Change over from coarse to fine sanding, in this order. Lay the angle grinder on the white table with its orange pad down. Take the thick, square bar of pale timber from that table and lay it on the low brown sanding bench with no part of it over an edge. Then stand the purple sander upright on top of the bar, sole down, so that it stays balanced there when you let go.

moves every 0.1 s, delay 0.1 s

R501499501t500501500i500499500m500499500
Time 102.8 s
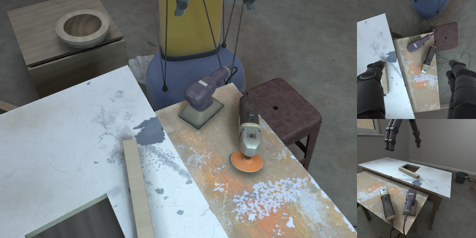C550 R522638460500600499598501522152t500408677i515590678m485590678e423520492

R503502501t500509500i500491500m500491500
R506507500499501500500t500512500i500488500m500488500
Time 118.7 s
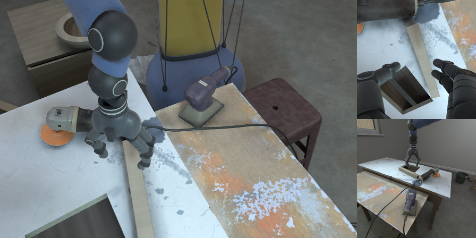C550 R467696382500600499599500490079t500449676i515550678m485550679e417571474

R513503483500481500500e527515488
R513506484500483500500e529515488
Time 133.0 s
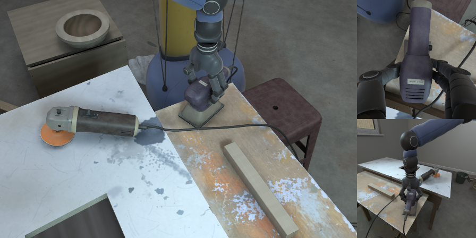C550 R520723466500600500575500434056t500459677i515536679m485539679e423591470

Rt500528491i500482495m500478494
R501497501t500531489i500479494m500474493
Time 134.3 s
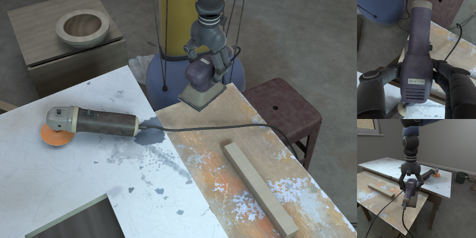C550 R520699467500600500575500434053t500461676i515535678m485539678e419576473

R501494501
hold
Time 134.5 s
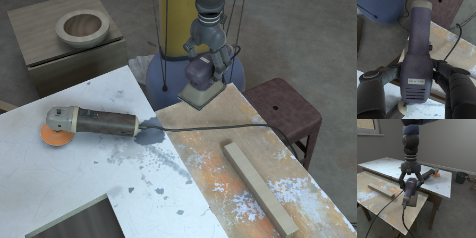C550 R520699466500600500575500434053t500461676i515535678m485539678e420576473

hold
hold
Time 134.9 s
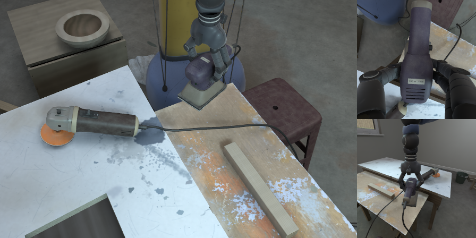C550 R520699467499600500575501434053t500461676i515535678m485539678e420576473

hold
hold
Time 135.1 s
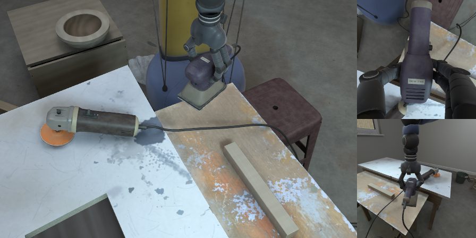C550 R520699467500600500575501434053t500461676i515535678m485539678e420576473

hold
hold
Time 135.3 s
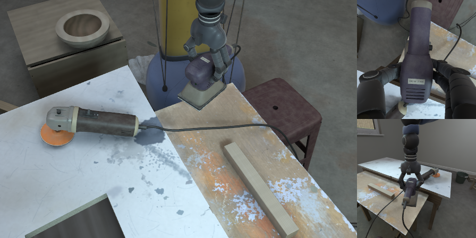C550 R520699467500600500575501434053t500461676i515535678m485539678e420576473

hold
hold
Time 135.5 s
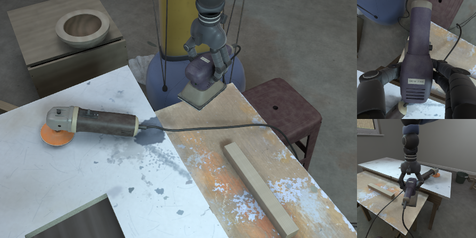C550 R520699467500600500575501434053t500461676i515535678m485539678e420576473

R502495497500498500500
R504494493500496500500
R508494485500493500500
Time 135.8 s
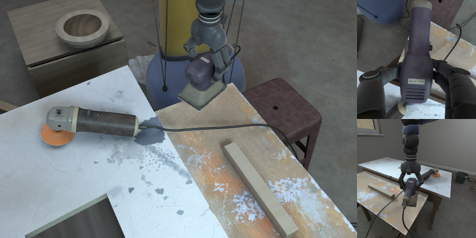C550 R520699465499600500576501436053t500461676i515535678m485539678e420576472

R512493478500490500500
R516493470500486500500e518497494
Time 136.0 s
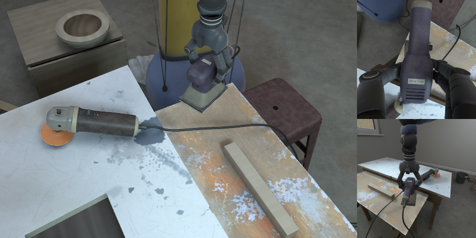C550 R522699462499600500580501440053t500461676i515535678m485539678e423576471

R518493465499483499500e521496494
R519493463499482499500e523496494
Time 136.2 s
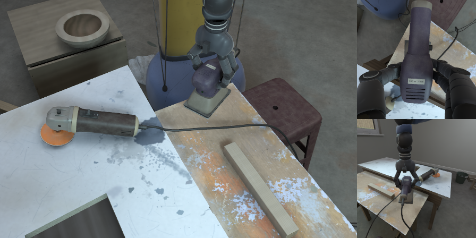C550 R526698455499600501586501449053t500461676i515535678m485539678e428574470

R519492462500482499500e525496494
R519491461500482499500e527495494
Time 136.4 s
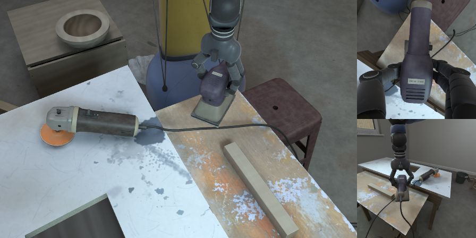C550 R530698447499600500592501462053t500461676i515535678m485539678e433574469

R519491461499482499500e529495494
R519492462499481500500e530497494
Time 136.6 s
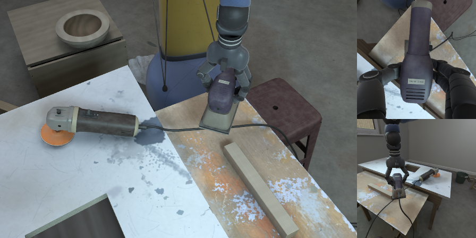C550 R534697438500600501597501474053t500461676i515535678m485539678e439572467

R519492462499481500500e530495495
R519492462499482499500e533497495
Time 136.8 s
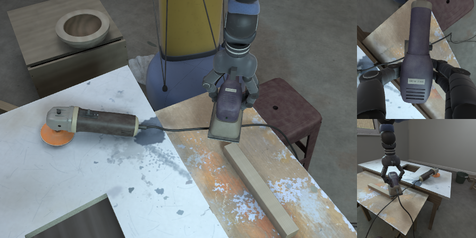C550 R538696429499600501599501488053t500461676i515535678m485539678e446571466

R519492462499482499500e533496496
R519492462499482499500e536498496
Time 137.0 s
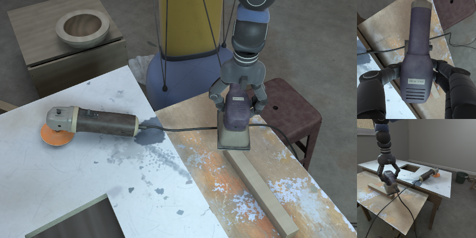C550 R542696421500600501600500502053t500461676i515535678m485539678e452570465

R519492462499482500500e539498497
R518492464499483500500e539499498
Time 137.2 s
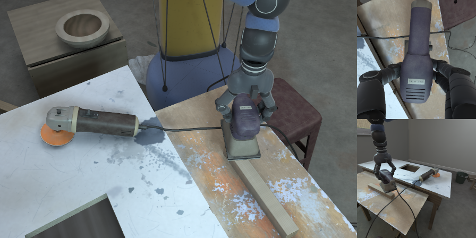C550 R546695412500600501599500515053t500461676i515535678m485539678e460570465

R517493467499484500500e537501499
R514496471499486500500e535505499
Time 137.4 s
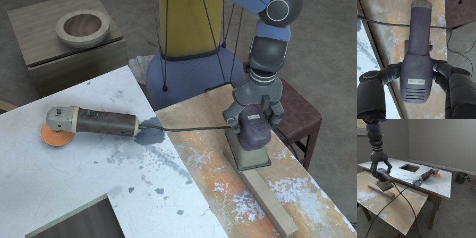C550 R550695405500600501596500528053t500461676i515535678m485539678e468570465

R513501475499488500500e534510499
R510512480499491500500e531516499
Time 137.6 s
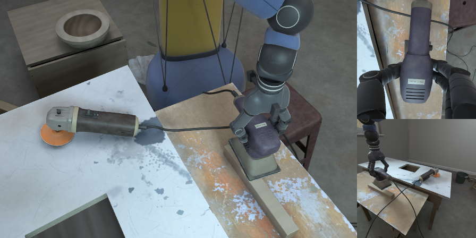C550 R553695398500600501593500537053t500461676i515535678m485539678e475571465

R509522484499494500500e528522499
R506526489499496500500e525526499
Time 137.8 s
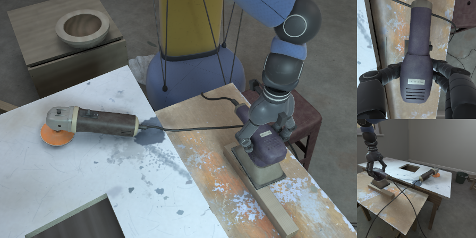C550 R555699394500600501590500543053t500461676i515535678m485539678e480575464

R504525493e518527499
R502521497
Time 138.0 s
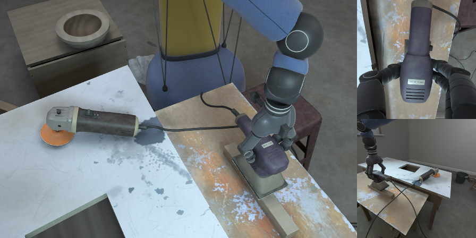C550 R556706391500600501589500545053t500461676i515535678m485539678e483580464

R501515499
R501508500e510511501
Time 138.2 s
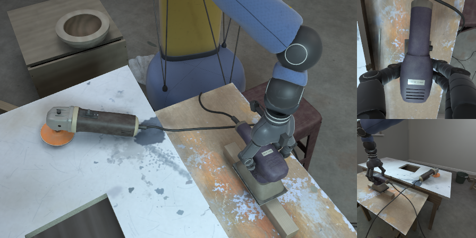C550 R556711391500600501589500545053t500461676i515535678m485539678e485584464

R501503500e509505501
Re506506500
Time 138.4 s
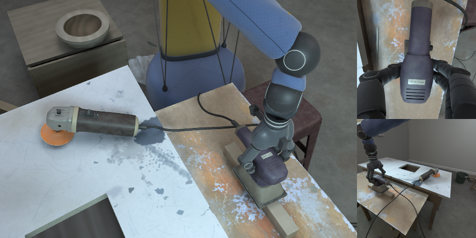C550 R557712390500600500589500545053t500462676i515535678m485539678e485583464

hold
R500502501
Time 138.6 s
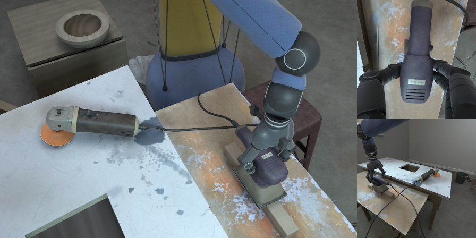C550 R557712390500600499589500545053t500462676i515535678m485539678e486583464

hold
hold
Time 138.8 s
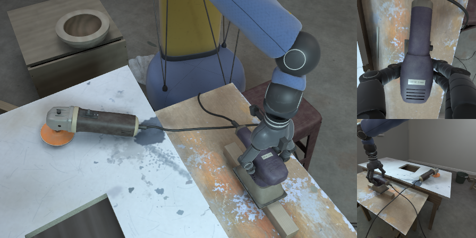C550 R557712390500600499589500545053t500462676i515535678m485539678e486584464

hold
R500505502t500524493i500483496m500478495
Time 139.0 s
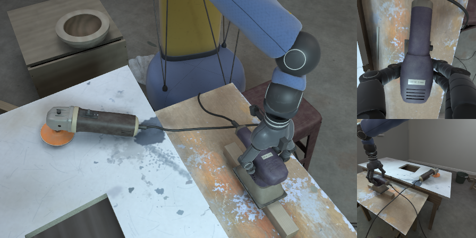C550 R557712390500600499589500545053t500462676i515535678m485539678e486584464

R500504502t500508498i500494499m500492499
R500503502t500499500i500501500m500501500
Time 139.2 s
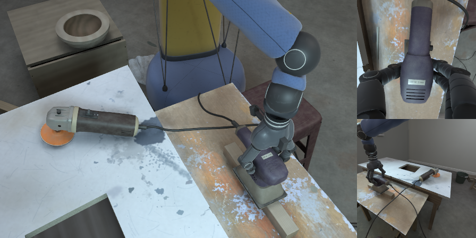C550 R557712390500600499589500545053t500462676i515535678m485539678e486584464

Rt500498500i500502500m500502500
R500502502t500497500i500503500m500503500
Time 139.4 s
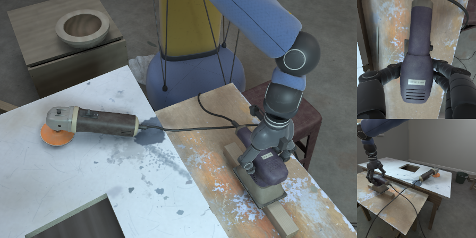C550 R557712390500600499589500545056t500460676i515537678m485541678e486584464

R500501502t500496500i500503500m500503500
R500499503t500487500i500515500m500512500
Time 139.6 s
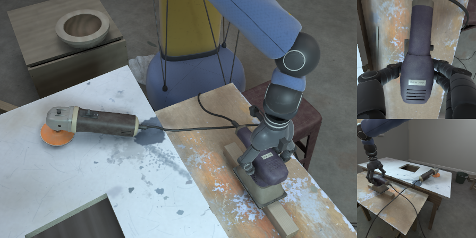C550 R557713390500600500589500545059t500459676i515538678m485542678e486584464

R500497503t500481501i500523500m500519500
R500493502t500478501i500525500m500522500
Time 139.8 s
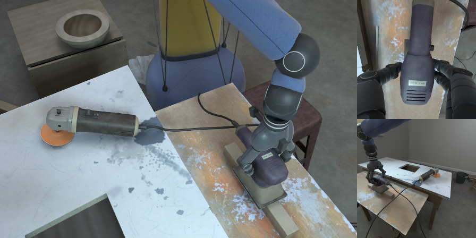C550 R557713390500600500589500545072t500452676i515545678m485548678e485584464

R500488501m500514499
R501479501i500508500
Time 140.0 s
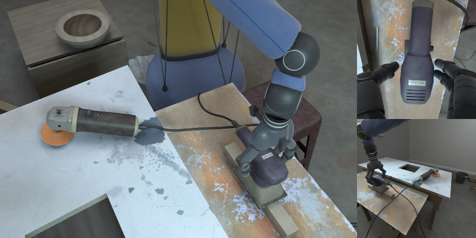C550 R556712390500600500589500545101t500438677i515561678m485562679e485583464

R501470501m500502500
R501459501
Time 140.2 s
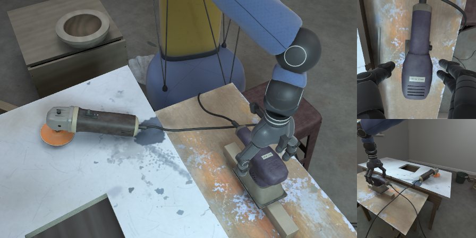C550 R557707390500600500589500545109t500434677i515566678m485565678e484579464

R500452501
R500450501e503473504
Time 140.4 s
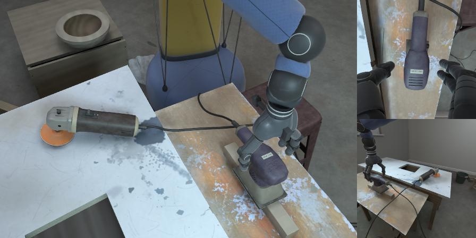C550 R557698390500600499589500545110t500434677i515566678m485566678e482573465

R501452501e505474505
R502460501e507481504
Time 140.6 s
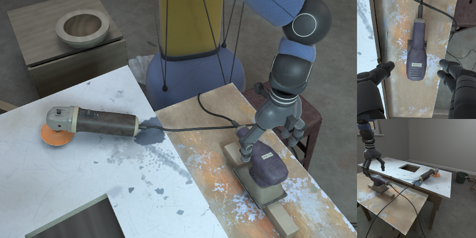C550 R556688390500600499589500545110t500433677i515566678m485566678e482566466

R501468501e506487503
R500478501
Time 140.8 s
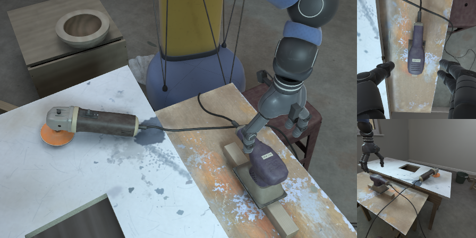C550 R557680390500600499589500545110t500433677i515566678m485566678e482562467

R500486501
R501493501
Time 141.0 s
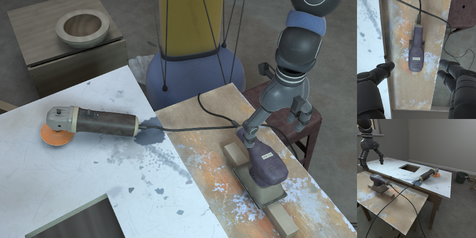C550 R556676390500600500589500545110t500433677i515566678m485566678e481561467

hold
hold
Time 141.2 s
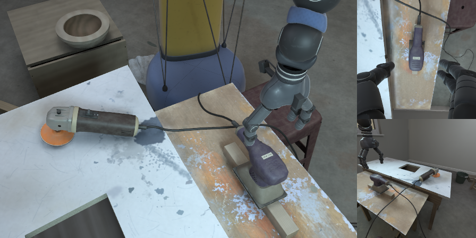C550 R557675390500600500589500545110t500433677i515566678m485566678e482560467

hold
hold
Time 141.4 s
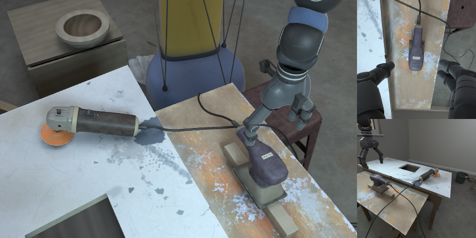C550 R557675390500600500589500545110t500433677i515566678m485566678e482560467

hold
hold
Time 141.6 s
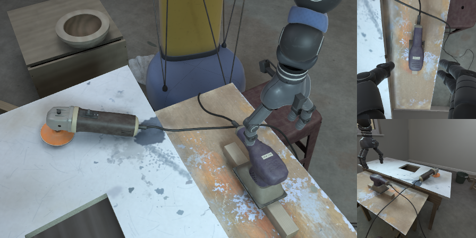C550 R557675390500600500589500545110t500433677i515566678m485566678e482560467

hold
hold
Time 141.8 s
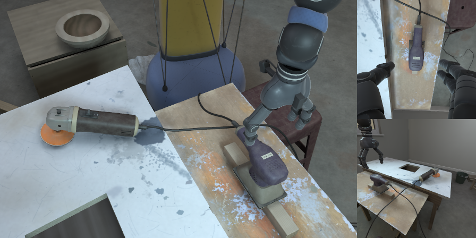C550 R557675390500600500589500545110t500433677i515566678m485566678e482560467

hold
hold
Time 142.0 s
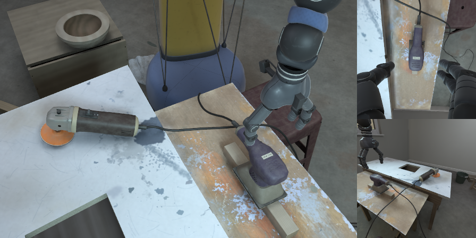C550 R557675390500600500589500545110t500433677i515566678m485566678e482560467

done
